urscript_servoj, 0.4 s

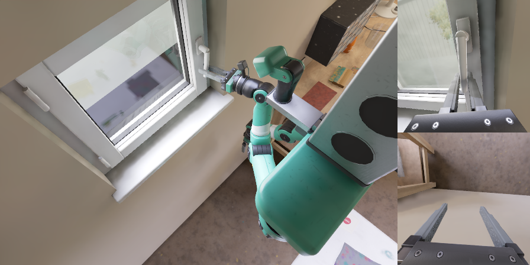R joints -4 31 24 0 -55 4, 356 -174 982, 0 0 -100, 0 100 0, 80. L joints -43 54 101 124 80 17, 525 -14 1659, 97 22 -8, 21 -98 -7, 17. Torso joints 634. Camera 36 410 2401, 37 -27 -89, -69 -72 -6
servoj([-0.0694, 0.5389, 0.4214, -0.0008, -0.9600, 0.0699]) # right
rq_move(0) # right
servoj([-0.7458, 0.9408, 1.7701, 2.1611, 1.4032, 0.2905]) # left
rq_move(201) # left
set_torso([0.634])

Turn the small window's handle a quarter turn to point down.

servoj([-0.0652, 0.5407, 0.4196, -0.0016, -0.9597, 0.0662]) # right
servoj([-0.7625, 0.9714, 1.7259, 2.1835, 1.4133, 0.4578]) # left
rq_move(255) # left
